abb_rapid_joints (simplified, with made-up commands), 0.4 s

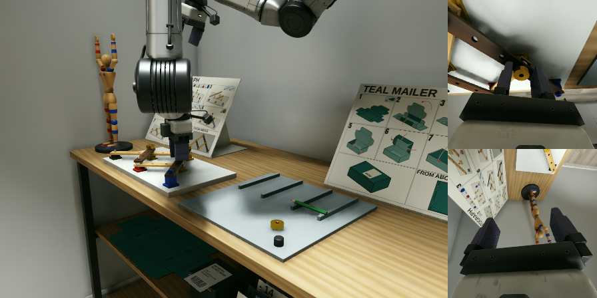R joints 53 -17 -57 73 39 -90 10, 494 236 396, 15 34 -93, -85 53 6, 94. L joints -19 0 2 107 0 -88 111, 268 246 68, -1 0 -100, -92 -40 1, 35. Torso joints 543. Camera -702 146 336, 97 -3 -25, -3 -100 -1
T_ROB_R: MoveAbsJ [53.5,-16.6,-57.4,72.7,39.1,-90.4,10.4], v10, fine, tool0;
T_ROB_R: g_MoveTo 94.0;
T_ROB_L: MoveAbsJ [-19.2,-0.3,2.3,106.6,0.4,-87.9,111.4], v10, fine, tool0;
T_ROB_L: g_MoveTo 35.4;
Set_torso [542.8];

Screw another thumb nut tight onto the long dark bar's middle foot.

T_ROB_L: MoveAbsJ [-19.2,-0.3,2.2,106.6,0.2,-87.8,111.5], v10, fine, tool0;
T_ROB_L: g_MoveTo 0.4;
